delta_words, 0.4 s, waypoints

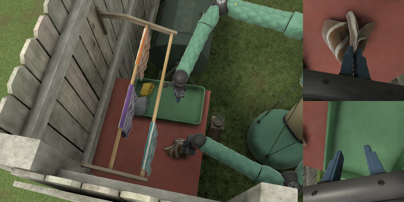R 26 1640 754, -12 98 -16, -24 12 96, 41. L 67 1709 446, -33 94 6, -20 0 -98, 4. Base. Camera 1820, -7 91 41, 100 8 0

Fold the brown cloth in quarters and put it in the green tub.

R near 1 L right 2 down 13 near 27 tipaway 0 close 4 B500500500
